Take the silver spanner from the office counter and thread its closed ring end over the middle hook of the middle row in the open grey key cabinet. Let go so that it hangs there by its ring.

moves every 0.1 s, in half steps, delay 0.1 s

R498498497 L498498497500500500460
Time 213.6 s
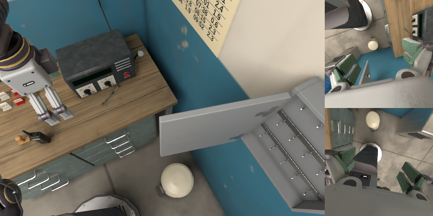C565 R493622214500600500545500411112e476595120 L437601306500600500455500590112e349593292

L500508503502504499460e502508516
L500524513500512497460e498524540
L501546527500522497460e492538555
L501566540501530494460
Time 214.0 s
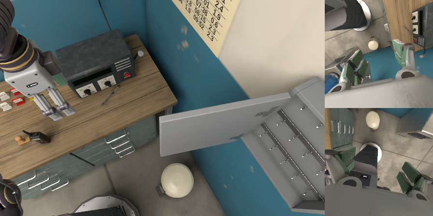C565 R493622214500600500545500411112e476595120 L437607309502600500464500593059e347597299

L500574546502536496474
L499574544502538496500e484542541
L500572543502536499500e487538533
L499568541503536500500
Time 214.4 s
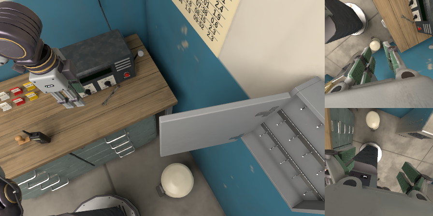C565 R493622215500600500545500411112e476595120 L438624320504600500490500600033e343607309

L499568541504536502500
L498566542504536502500
L496566544502536503500
L496568544502536503500
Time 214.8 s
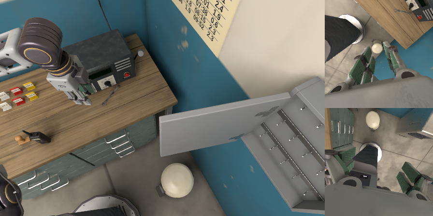C565 R493622214500600500545500411112e476595120 L437640330503600501518498598033e342618317

L496566541504536502500
L495566539504538502500
L492564539504536502500
L492562539504536502500
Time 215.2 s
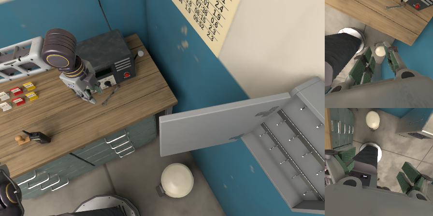C565 R493622214500600500545500411112e476595120 L437655340502600503544496589033e340628323

L492566539502536503500
L494566541504536502500
L492564539504536502500
L491566537504536502500
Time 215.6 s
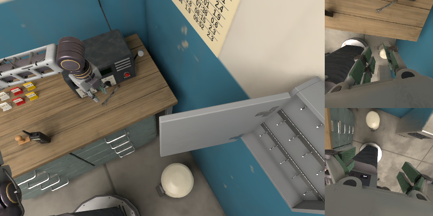C565 R493622214500600500545500411112e476595119 L435670350501600505568496573033e339640328

L491564537504536502500
L491564537505536503500
L488566537505536503500
L487564535506536501500
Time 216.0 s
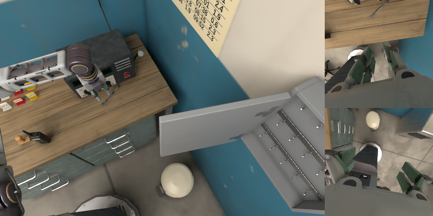C565 R493622214500600500545500411112e476595119 L433686359500600507585496552033e338651330

L487564535506536501500
L487566535504536502500
Re504500505 L487564535504536502500e502578503
L484564535506536501500e500580497
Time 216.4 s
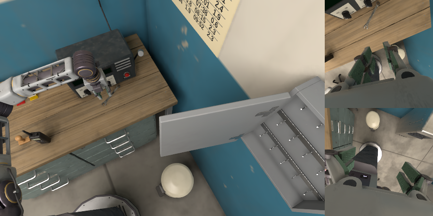C565 R493622214500600500545500411112e476595119 L431702369503599510597495523033e338670332

L483566534507536502500e499572493
L483566534507536502500
L484564535507536502500
L483564534506536501500
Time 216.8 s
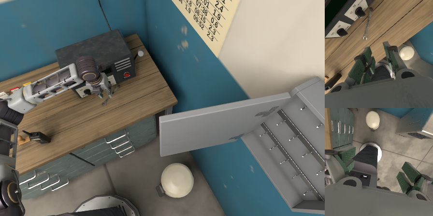C565 R493622214500600500545500411112e476595119 L428716376504599513600496499033e337685330

L483564531506536501500
L483566531506536501500
L483564531508536501500
L482564529508536501500
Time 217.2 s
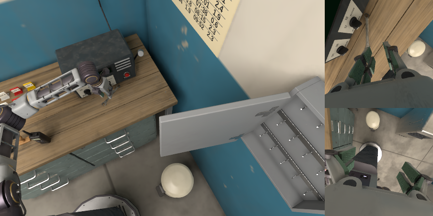C565 R493622214500600500545500411112e476595119 L425731384507599515596498472033e334693326

L483558526507534499500
L484548522506528501500
L488538517506522501500
L490528513504518499500
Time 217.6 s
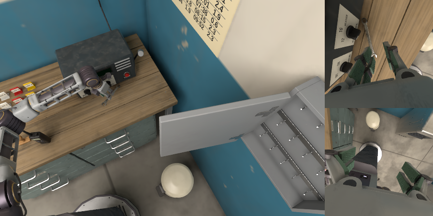C565 R493622214500600500545500411112e476595119 L422743390510598517587500451033e332697324

L495516507502512499500
L497504500
hold
L498496497
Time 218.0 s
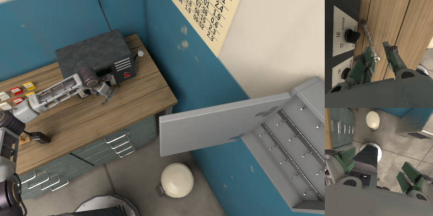C565 R493622214500600500545500411112e476595119 L421746391511598517585500447033e332698323

hold
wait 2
L498492494
hold
hold
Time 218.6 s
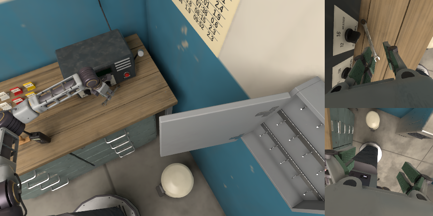C565 R493622214500600500545500411112e476595119 L421745391511598517585500447033e331698323

hold
L485526504492500506500
L475556510484500512500
L473566514481500512500
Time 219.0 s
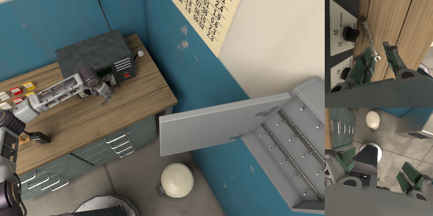C565 R493622214500600500545500411112e476595119 L418752392507599511585500447033e333696325

L475562514483500511500
L483552511488500507500
L494534505494500505500
L498522501497500502500
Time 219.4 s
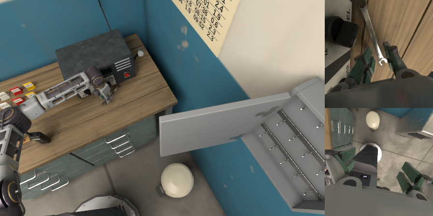C565 R493622215500600500545500411112e476595119 L415764395500600501585500447033e339697327

L500514500498500501500
L499506498
hold
hold
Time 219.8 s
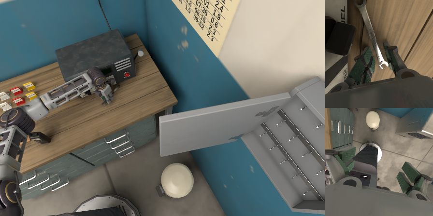C565 R493622214500600500545500411112e476595119 L415767395500600500585500447033e341699327

L499502498
L499506498
hold
L498506497
hold
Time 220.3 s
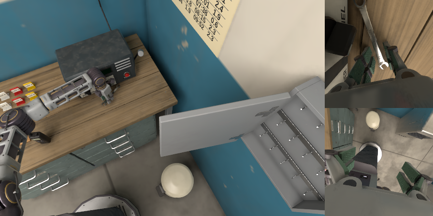C565 R493622214500600500545500411112e476595119 L415767396500600500585500447033e341699327

hold
L498502497500500500490
L498498497500500500490
L499498496500500500490
L499498493500500500476
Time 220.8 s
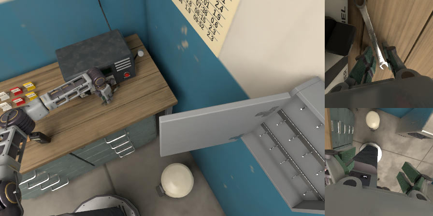C565 R493622214500600500545500411112e476595120 L415767396500600500585500447023e341699327

L500496484
L502494470
L506494455
L506494449
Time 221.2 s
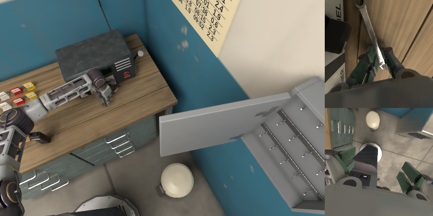C565 R493622214500600500545500411112e476595119 L416767392500600500585500447018e338698326

L506494452
L504496464
L501498479
hold
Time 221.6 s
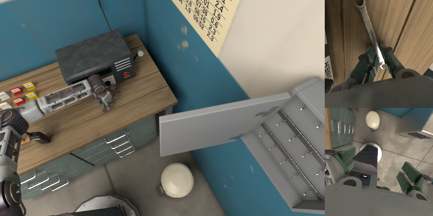C565 R493622214500600500545500411112e476595119 L417767383500600500585500447018e335698325

hold
hold
L499496498500500500516
hold
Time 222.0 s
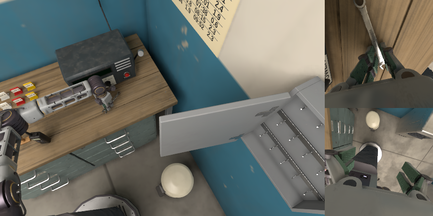C565 R493622214500600500545500411112e476595119 L417767383500600500585500447019e335698325

L498496497
hold
L502494503
L512492519
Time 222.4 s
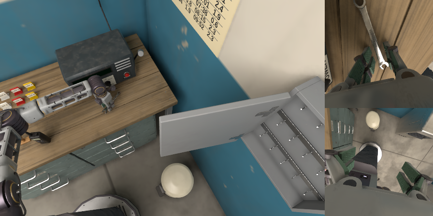C565 R493622214500600500545500411112e476595119 L418767384500600500585500447034e336698325

L519492531e542522508
L523494536e551532506
L524498534e555538503
L518500524e542524502
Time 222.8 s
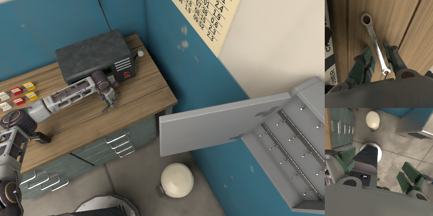C565 R493622214500600500545500411112e476595119 L422767391500600499585500447034e345703326

L509500511e524504504
Le511498504
L497498500
hold
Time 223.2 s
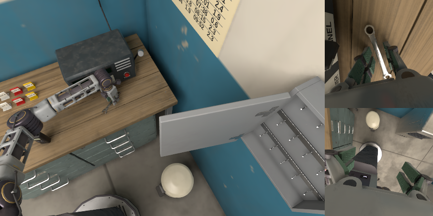C565 R493622214500600500545500411112e476595119 L424767393500600500585500447034e348703327

hold
L500498497500500500466
hold
L498498497
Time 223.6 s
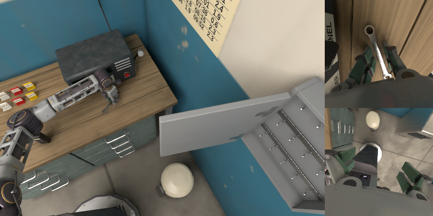C565 R493622214500600500545500411112e476595119 L424767393500600500585500447014e348703327

hold
hold
hold
L499482496
L501466494
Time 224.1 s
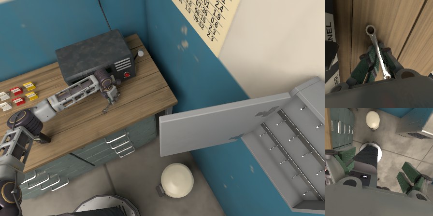C565 R493622214500600500545500411112e476595119 L424767393500600500585500447013e347703327

L509448488503500500500
L522440476504502499500
L544444456506506498500
L562454436509508495500
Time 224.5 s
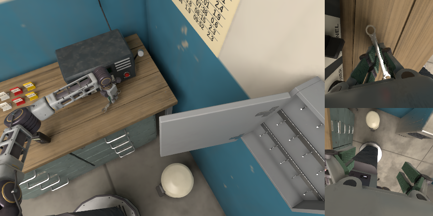C565 R493622214500600500545500411112e476595119 L427757390500600503584501446013e346700328

L573464425511510494500
L576472422511510494500
L575478421511508491500
L576478418513510490500
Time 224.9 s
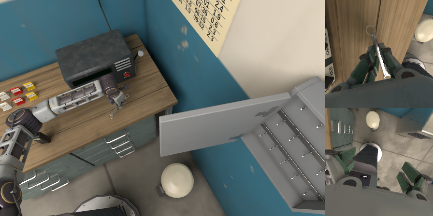C565 R493622214500600500545500411112e476595119 L444750374504599511580503440013e349703328

L573482418513510490500
L572484416513510490500
L569488413514510489500e540538489
L569488413514510489500
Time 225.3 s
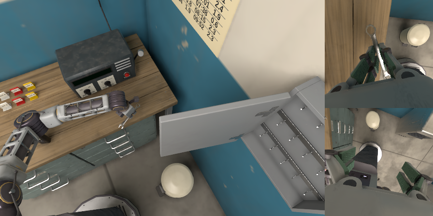C565 R493622214500600500545500411112e476595119 L460747357513597520576504435013e356709326

L568490414514510489500
L568490411516510488500
L565492411515510486500
L565490411515510486500
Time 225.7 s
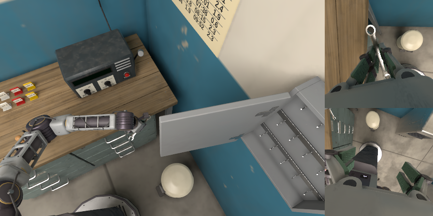C565 R493622214500600500545500411112e476595120 L475746338522593530571505430013e365716324

L565488411516510485500e556536474
L565488408516510485500e558538470
L564486410515508486500
L565482411515508486500
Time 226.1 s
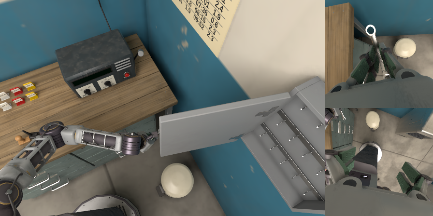C565 R493622214500600500545500411112e476595120 L490745319534586538567507426013e378723318

L566478415516510485500
L567472417513510485500
L570466420512508486500
L571458425513508487500e576508461
